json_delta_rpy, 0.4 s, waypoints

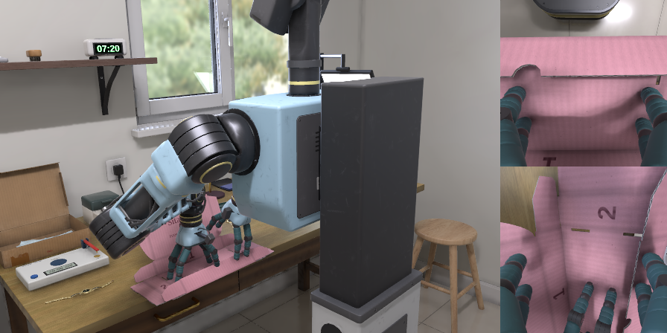R 418 -87 60, 40 8 -91, -91 -1 -40, 112, tips 19 -66 131, 19 67 130, -19 66 131, -19 -66 131. L 412 39 13, 0 0 -100, 0 100 0, 112, tips 19 66 131, 19 -67 131, -19 -66 131, -19 67 131. Base. Camera -535 673 584, 72 -65 -25, -67 -74 -3

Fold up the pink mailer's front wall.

{"right": {"position": {"x": -6.8, "y": -0.3, "z": -15.5}, "rotation": {"roll": -0.1, "pitch": 18.4, "yaw": -0.1}, "grip": 0.99, "thumb": {"thumb_x": 0.0, "thumb_y": 0.2, "thumb_z": -0.2}, "index": {"index_x": 0.0, "index_y": -6.5, "index_z": 2.6}, "middle": {"middle_x": 0.0, "middle_y": -3.2, "middle_z": 1.3}, "ring": {"ring_x": 0.0, "ring_y": 0.9, "ring_z": 0.3}}, "left": {"position": {"x": -1.3, "y": 0.5, "z": -9.6}, "rotation": {"roll": 0.1, "pitch": 0.4, "yaw": -0.7}, "grip": 0.92, "thumb": {"thumb_x": -0.1, "thumb_y": -2.2, "thumb_z": 1.1}, "index": {"index_x": 0.0, "index_y": 6.0, "index_z": 2.0}, "middle": {"middle_x": 0.0, "middle_y": 1.0, "middle_z": 0.7}, "ring": {"ring_x": 0.0, "ring_y": -6.0, "ring_z": 2.0}}, "base": {"forward": 0.1, "left": -0.2, "turn_left": 0.0}}
